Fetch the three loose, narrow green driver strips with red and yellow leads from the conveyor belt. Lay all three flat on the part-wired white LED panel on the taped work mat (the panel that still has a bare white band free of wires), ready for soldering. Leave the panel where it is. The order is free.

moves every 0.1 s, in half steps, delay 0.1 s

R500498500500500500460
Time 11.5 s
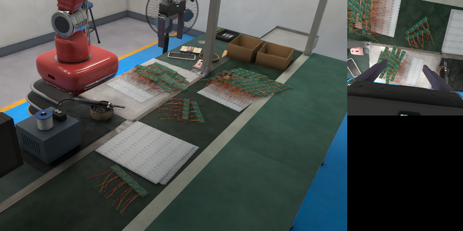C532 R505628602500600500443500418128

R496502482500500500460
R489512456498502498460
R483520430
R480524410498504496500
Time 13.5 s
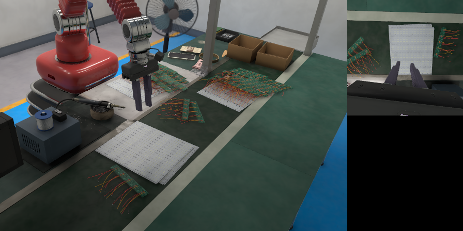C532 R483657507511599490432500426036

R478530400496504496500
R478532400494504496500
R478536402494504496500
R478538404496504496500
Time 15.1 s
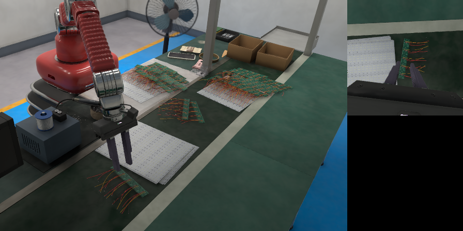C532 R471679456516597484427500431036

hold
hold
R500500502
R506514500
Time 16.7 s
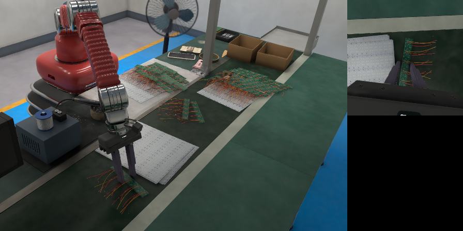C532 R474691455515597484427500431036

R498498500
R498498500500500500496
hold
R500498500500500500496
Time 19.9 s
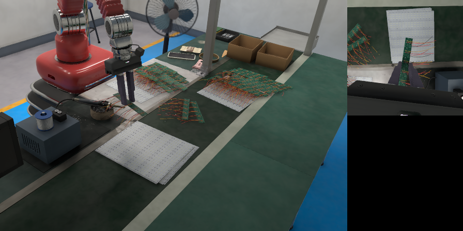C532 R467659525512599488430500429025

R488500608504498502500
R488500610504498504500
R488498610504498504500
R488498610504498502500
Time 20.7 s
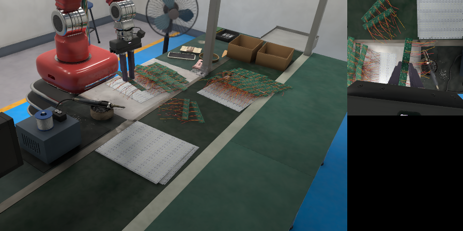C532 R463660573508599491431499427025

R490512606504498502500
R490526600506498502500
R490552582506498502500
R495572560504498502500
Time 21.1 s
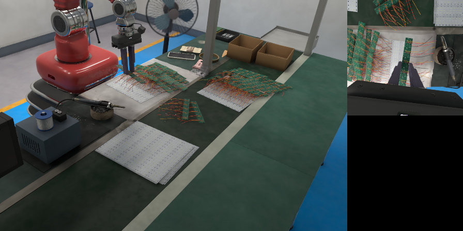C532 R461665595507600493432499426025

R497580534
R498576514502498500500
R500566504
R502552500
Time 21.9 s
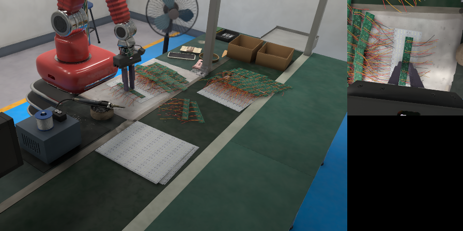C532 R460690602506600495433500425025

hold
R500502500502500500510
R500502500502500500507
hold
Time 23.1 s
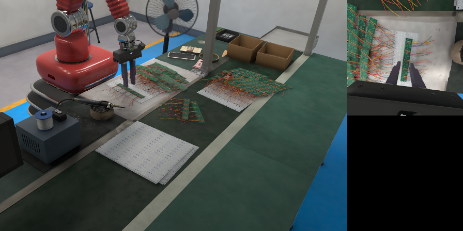C532 R461684601506600495432500427032

R561440465494532498500
R583466454494532498500
R591486448496532498500
R593496446496532498500
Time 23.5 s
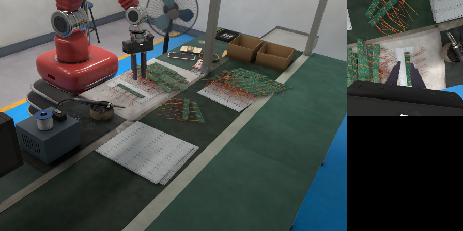C532 R475670593505599489415499447032

R593498446494532498500
R593498448494532498500
R591498448494532496500
R593498448494532496500
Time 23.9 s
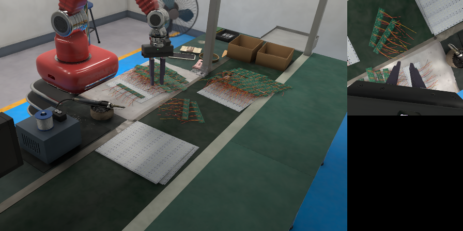C532 R495670581502599485405498470032

R593498448494532496500
R591506448494532496500
R589518450492530498500
R579526456494528498500
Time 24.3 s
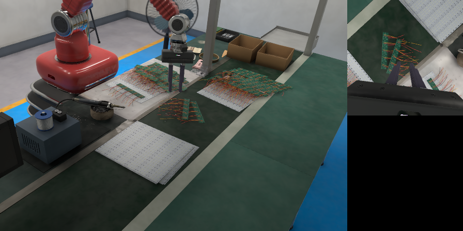C532 R515672569500598481400499494032

R563530465494524496500
R541524475496516496500
R518510490498508498500
hold
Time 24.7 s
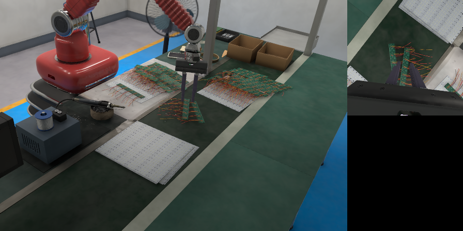C532 R527678562498598478400500510032

hold
hold
hold
hold
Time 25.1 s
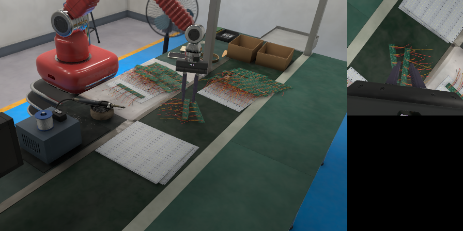C532 R527678562498597478401500510032

R498498500
hold
R498498500
hold
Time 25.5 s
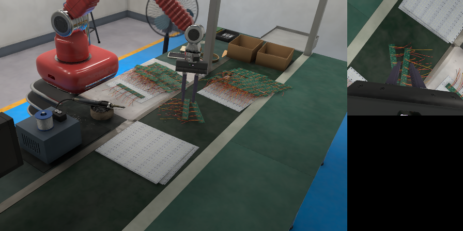C532 R527678562498597478401500510032

hold
R496516496500498500504
R494534494
R494542494500498500500
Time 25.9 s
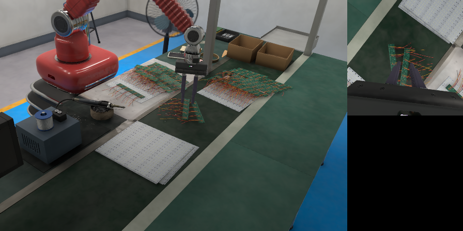C532 R526680562498597478400500510032

R496540494
R498536496
R500526498
R500512500
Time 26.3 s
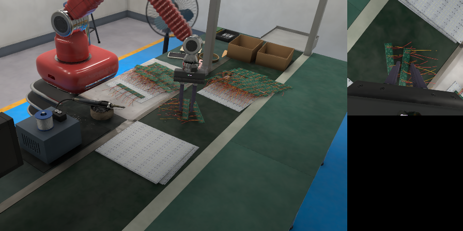C532 R526689560498597478400500509036

hold
hold
hold
R498502502500500500496
hold
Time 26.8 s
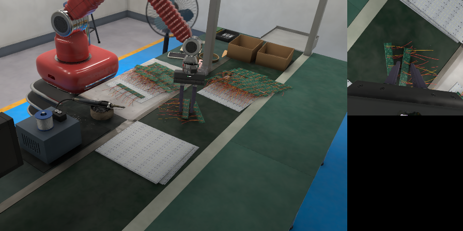C532 R526690560498597478400500509036

R498502502500500500496
hold
hold
R496502500500500502496
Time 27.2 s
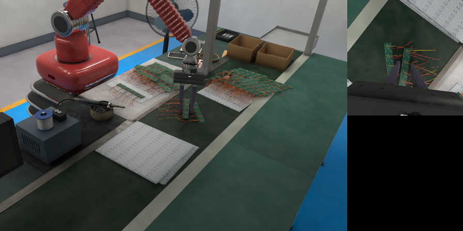C532 R526690561499597477400501509032

hold
R498502500500500502496
hold
R498502500502500502496
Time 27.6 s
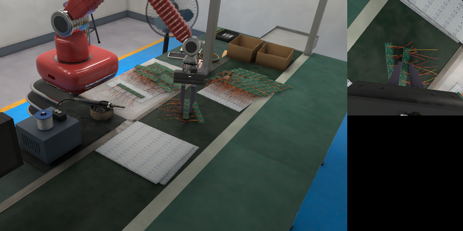C532 R526690560499597477400501509026

hold
R496502502500500500496
R496494502500500500505
R496482500
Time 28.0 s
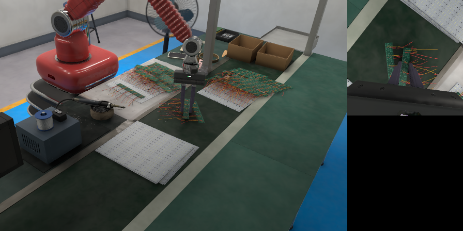C532 R526690560499597478400501509025

R498466500
R496452504
R490444510
R480444516
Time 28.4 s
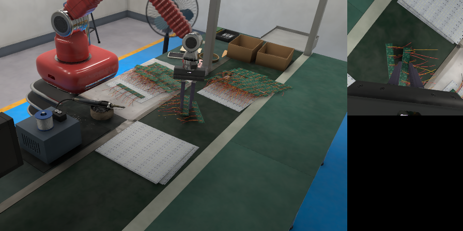C532 R525684561499598478400500508025

R482456514
R490478508
hold
R500498500
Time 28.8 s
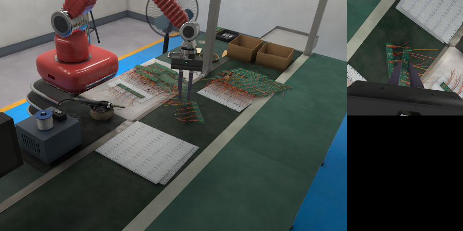C532 R522675563499598478400500508025

hold
hold
R476488520500488500500
R451478539500474500500
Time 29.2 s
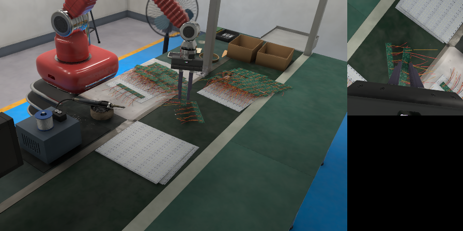C532 R522675563498598478400500509025

R437476549500466500500
R431482553500464502500
R429486557502464502500
R429490557502464500500
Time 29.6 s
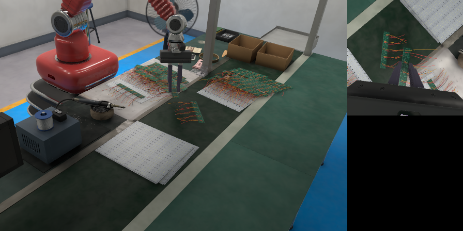C532 R510672573504597478401500485025

R427494557502464500500
R427496559502464502500
R427500559502462502500
R427502557502462502500
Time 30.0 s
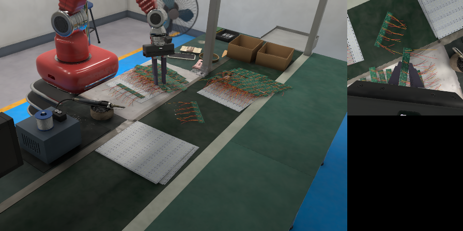C532 R494671586510598480409500458025

R429508557500464502500
R431518555500464502500
R441532547502468500500
R455546535502474500500
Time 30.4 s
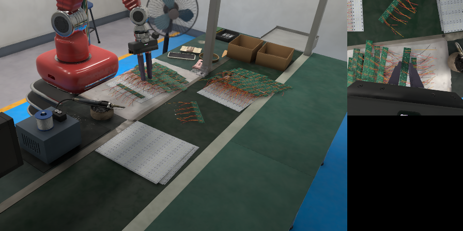C532 R481672597514598483422500437025

R474552521502486502500
R488548512
R496538504
R500526500
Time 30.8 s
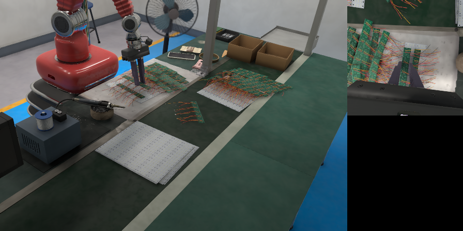C532 R473684604515598486433500425025

R500512498
hold
R500498500
hold
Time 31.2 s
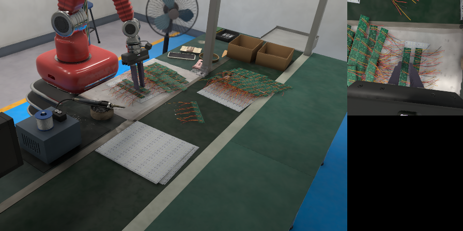C532 R472688604515598486433500426025

R500496500500498500510
R500496500500500500507
hold
hold
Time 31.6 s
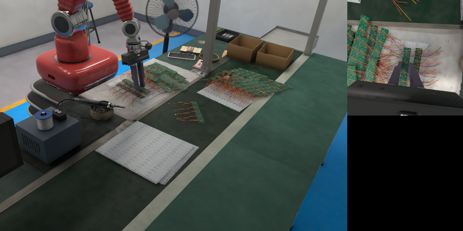C532 R472688604515598486433500425026

R500494500
R500476500
R502454498500502500500
R514432490500510500500
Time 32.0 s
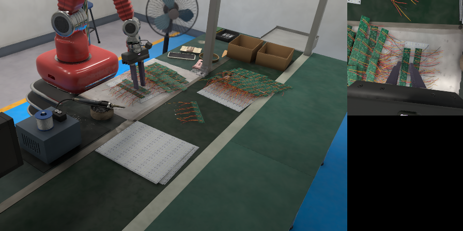C532 R473686604515598486433500426032

R530422481500518500500
R555440463498522500500
R577468448498524500500
R587488442500524500500
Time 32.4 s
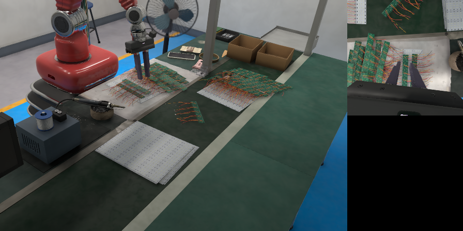C532 R479672599514598484425500434032

R591494440500524500500
R591498440498524498500
R591498440498524498500
R589498442498524498500
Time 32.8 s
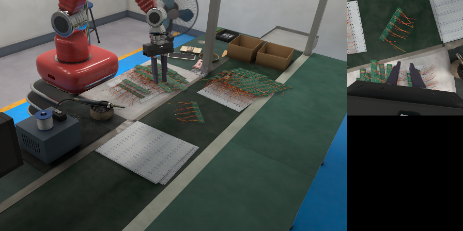C532 R499670586511598482414500449032

R591498442498524498500
R591498442498522498500
R589502442498522500500
R587512442498524498500
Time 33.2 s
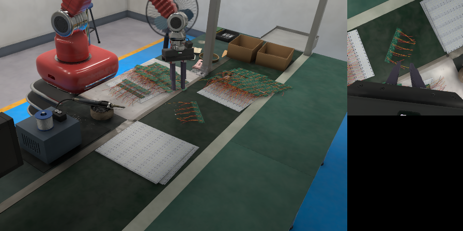C532 R519670573507598480406500465032

R583524444498524498500
R571530453498520498500
R555530465498514498500
R528516481498508498500
